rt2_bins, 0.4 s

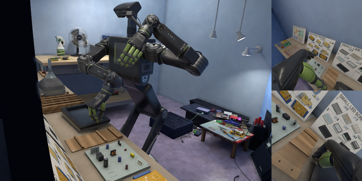R 460 193 64, 0 0 -100, 99 -16 0, 0, tips 15 40 124, 23 49 125, 6 50 125, -10 40 62, -21 39 56. L 438 329 387, 36 -42 -84, -76 -65 1, 96, tips 15 12 123, 21 -106 124, 4 -106 125, -13 -107 122, -28 -104 102. Base. Camera 1064 946 513, -73 -62 -29, -66 75 5

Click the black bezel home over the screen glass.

0 127 127 112 128 128 128 255 128 128 128 128 128 128 128 128 128 128 128 128 128 128 128 128 128 128 128 128 128 0 128 128 128 128 128 128 128 128 128 128 128 128 128 128 128 128 128 128
